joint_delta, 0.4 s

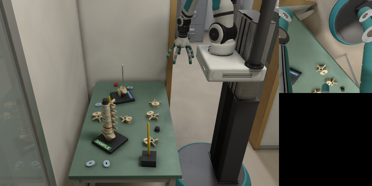R joints 60 13 141 0 25 -150, 222 -285 989, 0 0 -100, 0 100 0, 158, tips 0 -90 147, 85 -28 147, 53 73 147, -53 73 147, -85 -28 147. Torso joints 788. Base. Camera 490 1340 1679, 1 -86 -51, -100 -1 0

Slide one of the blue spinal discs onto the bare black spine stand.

R502501498500501499500 B573568500
